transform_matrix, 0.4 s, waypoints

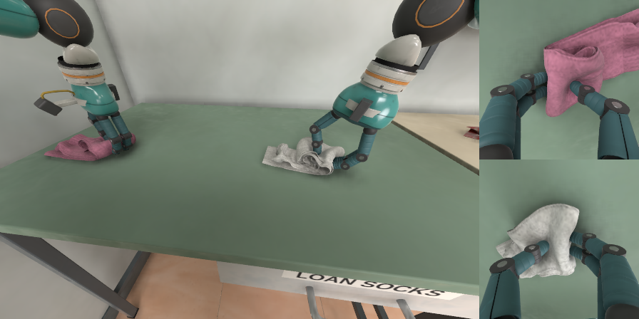R 509 -136 164, 12 18 -98, -53 -82 -21, 27, tips 0 -23 145, 12 21 147, -12 22 146. L 493 375 162, 8 19 -98, 38 90 21, 30, tips 0 24 145, 12 -23 147, -12 -23 147. Base. Head 9 36. Camera 193 13 359, 81 12 -58, 15 -99 0
right matrix: 0.838 -0.532 0.120 0.509 -0.546 -0.819 0.178 -0.136 0.004 -0.215 -0.977 0.164; gripper: 0.027; thumb: 0.000 -0.023 0.145; index: 0.012 0.021 0.147; middle: -0.012 0.022 0.146
left matrix: -0.921 0.381 0.084 0.493 0.390 0.901 0.188 0.375 -0.004 0.206 -0.979 0.162; gripper: 0.030; thumb: 0.000 0.024 0.145; index: 0.012 -0.023 0.147; middle: -0.012 -0.023 0.147
base: 0.000 0.000 0.000
head: 0.149 0.621

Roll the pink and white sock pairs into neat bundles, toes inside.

right matrix: 0.838 -0.534 0.110 0.512 -0.545 -0.822 0.164 -0.132 0.003 -0.198 -0.980 0.157; gripper: 0.017; thumb: 0.000 -0.019 0.145; index: 0.012 0.014 0.147; middle: -0.012 0.015 0.146
left matrix: -0.921 0.381 0.078 0.495 0.389 0.903 0.181 0.381 -0.001 0.197 -0.980 0.157; gripper: 0.018; thumb: 0.000 0.019 0.146; index: 0.012 -0.016 0.147; middle: -0.012 -0.014 0.147
